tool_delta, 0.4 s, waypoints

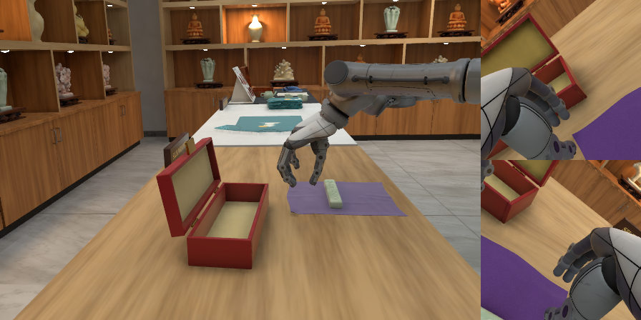R 176 293 1083, 0 100 0, -99 0 11, 43, tips 14 21 134, 25 80 136, 7 80 135, -11 80 131. L 137 283 904, 0 100 0, 99 0 -11, 29, tips 15 -28 134, 25 -73 135, 6 -73 135, -11 -74 131. Base. Camera 1165, -1 25 97, 100 3 0

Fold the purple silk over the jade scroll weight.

R472524518499500500500t500500500i500500500m500500500r500500500 L508498530501500500501t500500500i500500500m500500500r500500500 B500500500
